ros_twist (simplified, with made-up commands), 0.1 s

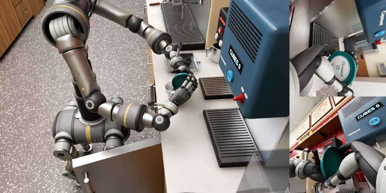R 553 -352 1094, 30 95 -2, 62 -18 76, 81, tips 12 -11 102, 17 93 102, 3 94 103, -11 88 102, -24 86 87. L 561 -342 1099, -31 -95 8, -81 31 49, 81, tips 14 22 97, 18 -100 97, 3 -101 98, -11 -101 95, -23 -98 78. Camera 392 -1170 1739, 0 75 -66, 100 -3 -4

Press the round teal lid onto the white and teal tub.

right_twist: {linear: {x: 0.000, y: 0.000, z: 0.000}, angular: {x: 0.00, y: 0.00, z: 0.00}}
right_gripper: {position: 0.077}
right_thumb: {thumb_x: 0.000, thumb_y: 0.000, thumb_z: 0.000}
right_index: {index_x: 0.000, index_y: 0.000, index_z: 0.000}
right_middle: {middle_x: 0.000, middle_y: 0.000, middle_z: 0.000}
right_ring: {ring_x: 0.000, ring_y: 0.000, ring_z: 0.000}
right_little: {little_x: 0.000, little_y: 0.000, little_z: 0.000}
left_twist: {linear: {x: -0.010, y: -0.011, z: -0.001}, angular: {x: 0.10, y: -0.01, z: 0.17}}
left_gripper: {position: 0.081}
left_thumb: {thumb_x: 0.001, thumb_y: 0.003, thumb_z: 0.009}
left_index: {index_x: 0.000, index_y: 0.000, index_z: 0.000}
left_middle: {middle_x: 0.000, middle_y: 0.000, middle_z: 0.000}
left_ring: {ring_x: 0.000, ring_y: 0.000, ring_z: 0.000}
left_little: {little_x: 0.000, little_y: 0.000, little_z: 0.000}
